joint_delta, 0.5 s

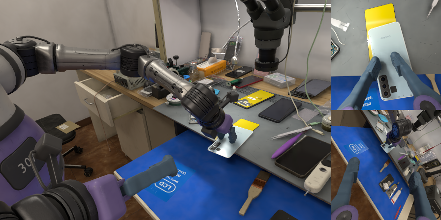R joints 29 28 -12 119 -100 78 -53, 472 -114 200, 30 86 -41, 90 -11 43, 100. L joints 76 24 -89 75 46 -92 -72, 633 241 21, 34 47 -82, 82 -58 0, 22. Torso joints 139. Camera 585 -378 455, -18 87 -47, 98 13 -13

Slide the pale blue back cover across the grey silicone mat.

L510486508518507467512569
